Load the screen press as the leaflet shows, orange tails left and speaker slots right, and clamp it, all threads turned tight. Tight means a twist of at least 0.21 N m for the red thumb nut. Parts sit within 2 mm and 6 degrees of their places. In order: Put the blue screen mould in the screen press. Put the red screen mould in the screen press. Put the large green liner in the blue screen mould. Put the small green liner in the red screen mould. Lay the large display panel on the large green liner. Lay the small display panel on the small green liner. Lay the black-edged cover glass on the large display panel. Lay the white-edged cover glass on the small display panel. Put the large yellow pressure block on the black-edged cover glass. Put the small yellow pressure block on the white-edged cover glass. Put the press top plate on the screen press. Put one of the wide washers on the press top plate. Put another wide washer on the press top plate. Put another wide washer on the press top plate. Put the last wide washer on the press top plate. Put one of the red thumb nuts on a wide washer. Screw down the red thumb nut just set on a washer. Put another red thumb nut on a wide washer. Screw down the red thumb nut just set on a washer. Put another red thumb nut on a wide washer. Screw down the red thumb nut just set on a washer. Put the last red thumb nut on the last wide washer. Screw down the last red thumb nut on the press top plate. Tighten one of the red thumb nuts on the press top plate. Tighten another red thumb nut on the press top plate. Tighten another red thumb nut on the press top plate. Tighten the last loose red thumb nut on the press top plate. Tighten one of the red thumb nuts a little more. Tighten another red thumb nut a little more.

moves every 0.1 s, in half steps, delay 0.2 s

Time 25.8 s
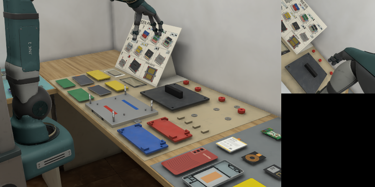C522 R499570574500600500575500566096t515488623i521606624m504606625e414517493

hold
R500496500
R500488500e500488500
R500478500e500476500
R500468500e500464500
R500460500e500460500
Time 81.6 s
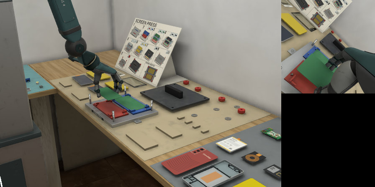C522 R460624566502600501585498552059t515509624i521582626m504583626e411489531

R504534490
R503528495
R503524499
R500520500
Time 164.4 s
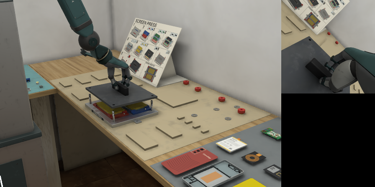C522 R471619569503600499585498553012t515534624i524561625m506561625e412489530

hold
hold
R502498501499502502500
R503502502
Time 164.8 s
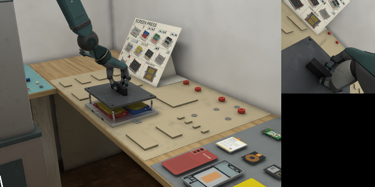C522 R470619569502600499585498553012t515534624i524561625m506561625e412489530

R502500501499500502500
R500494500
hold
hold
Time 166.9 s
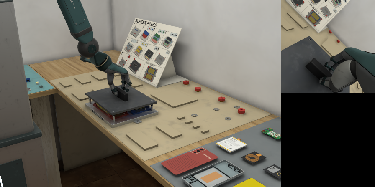C522 R471625569504600500585497553012t515534624i524561625m505561625e415493532

R500512500
R500510500
R500506500
hold
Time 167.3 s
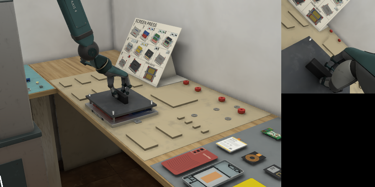C522 R471628569503600500585497553012t515534624i524561625m505561625e417495533

hold
R500494500
hold
R500500500t502521492i498489496m500490496
Rt500507498i499496499m500496499
Rt500499500i500501500m500501500
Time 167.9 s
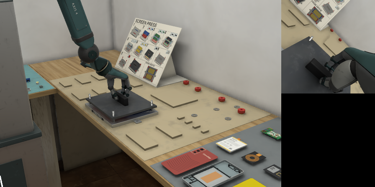C522 R471630569504600500585497553012t515534624i524561625m505561625e418497534

Rt500497500i500503500m500503500
Rt500496500i500505500m500505500
Rt500493500i500507500m500507500
Rt500495500i500505500m500505500
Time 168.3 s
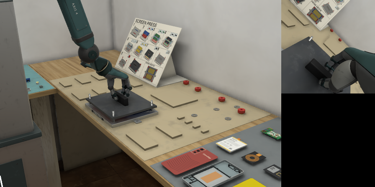C522 R471630569504600500585497553017t515531624i524562625m506562625e418497534

Ri500502500
R498496499m501500500
R498478499
R500456500
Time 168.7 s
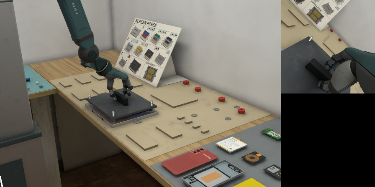C522 R471630569504600500585497553029t515525624i524568625m506569625e418497534

R500438500501502503500
R498432499501504503500
R500444500501504503500
R500464500
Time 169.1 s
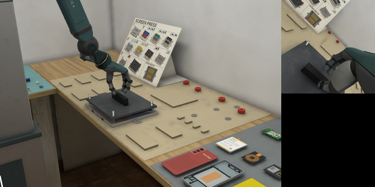C522 R471622569503600500585497552029t515525624i524568625m507568625e413491531

R502484501
hold
R500500500
hold
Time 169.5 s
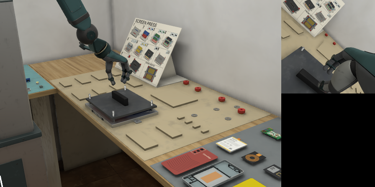C522 R471613569502600501586498551029t515525624i524568625m507568625e408485528

B499500499
B494500493
B484500480
R502498497 B472501465
B462502452
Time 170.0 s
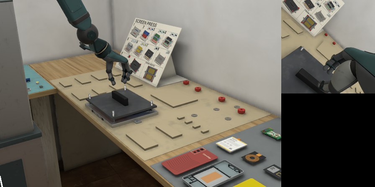C522 R472613568502600501586498550029t515525624i524568625m507568625e409485527

R502500496 B454502442
B448503435
B444504429
B442504428
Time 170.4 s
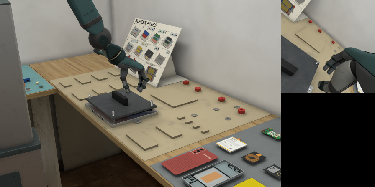C522 R489613539502600500593498538029t515525624i524568625m507568625e421485507

B442504430
B446503434
B452503440
B460502449
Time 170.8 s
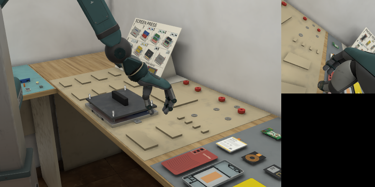C522 R508613490502600500599498517029t515525624i524568625m507568625e435485474

B469502462
B480501476
R500500504 B491501490
R500500504500500500500 B500501494
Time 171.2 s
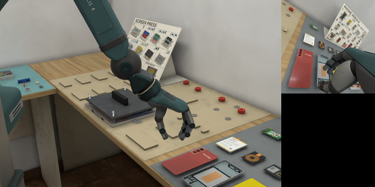C522 R515613452502600500600498501029t515525624i524568625m507568625e440485448

B504501488
B507500477
B510500466
B512500458
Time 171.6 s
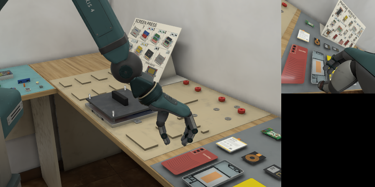C522 R515613447502600500600498498029t515525624i524568625m507568625e440485445

B514500450
R500500498 B517500442
B519499435
R500500500 B520499429
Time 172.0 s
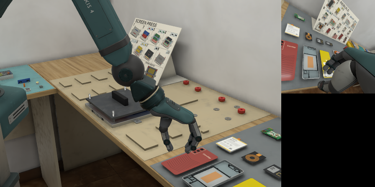C522 R517613437502600500599498486029t515525624i524568625m507568625e442485443

B521499425
B523499421
B524498417
R500500500 B524498415
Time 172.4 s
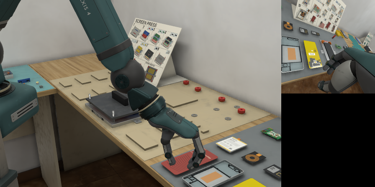C522 R516613419502600499594498467029t515525624i524568625m507568625e444485441

B524498415
B524498417
B523498419
B522498423
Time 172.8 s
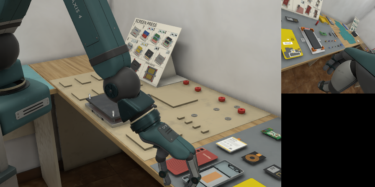C522 R510613398502600499583498445029t515525624i524568625m507568625e446485437

B521498428
B520498434
B518499440
R500500500 B515499448
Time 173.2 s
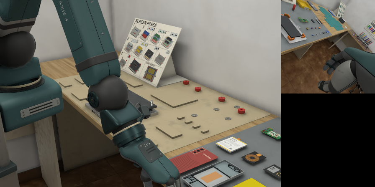C522 R501613381501600499568498427029t515525624i524568625m507568625e447485433

R500500500 B513499456
B511499465
B508499475
B505500484
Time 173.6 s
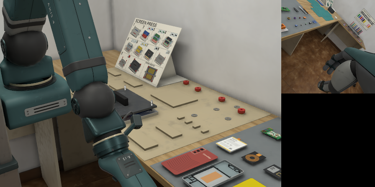C522 R492613370501600498555498417029t515525624i524568625m507568625e447485431

R500500500
hold
hold
hold
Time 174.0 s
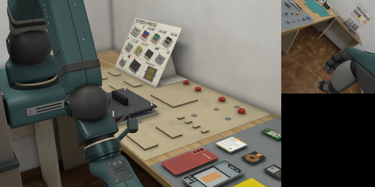C522 R489613367501600498551498414029t515525624i524568625m507568625e447486430

B500500500 E505500
E523501
E551501
E584502
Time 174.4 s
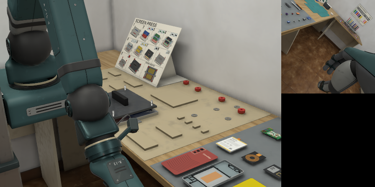C522 R489613367501600498551498414029t515525624i524568625m507568625e447486430

E613503
E636504
E649504
E653504
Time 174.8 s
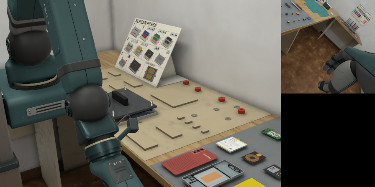C522 R489613367501600498551498414029t515525624i524568625m507568625e447486430

E646504
E630503
E605503
E574502
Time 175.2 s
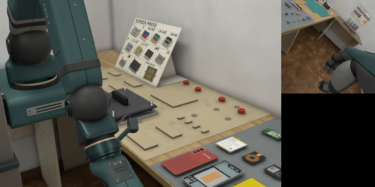C522 R489613367501600498551498414029t515525624i524568625m507568625e447486430

hold
hold
hold
hold
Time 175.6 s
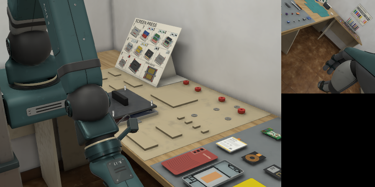C522 R489613367501600498551498414029t515525624i524568625m507568625e447486430

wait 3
Ri500501500
Rt500494502i499509502m499493495
Rt500481502i497522502m498482481
Rt500471500i495527500m499476462
Rt500470497i495527496m501483461
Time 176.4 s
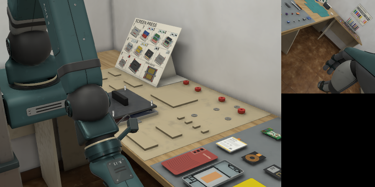C522 R489613367501600498551498414030t515523625i524571626m506566624e447486430

Ri494517496m501495472
Rm501500487
Rm500501494
hold
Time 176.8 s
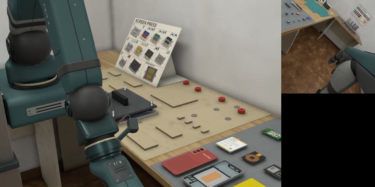C522 R489613367501600498551498414068t515491624i518604624m506543580e447486430

R507500505500498500500t500509501i500491502
R523500517500494500500t500511501i500488502
R545500534500488500500t500513500i500486500
R569500549500482500500t500511496i500488494
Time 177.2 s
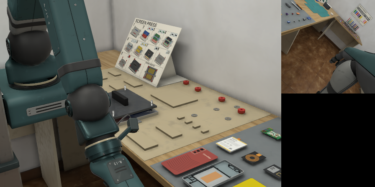C522 R489613367501600498551498414069t515490624i515604624m506544575e448486430

R585500559500478500500t500512489i500488487
R590500563500476500500t501512484i501489484
R591500566500476500500t501509486i501490488
R590500568500476500500t501511492i501491495
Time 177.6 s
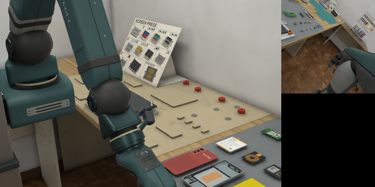C522 R503613377501600498562498421041t515508620i515584619m506544574e453486433

R592498568500476500500t500503499i500499501m500500499
R591498572501478498500t500502499i500498500m500499500
R585500576501478498500t500503499i500497499
R582500579500478500500
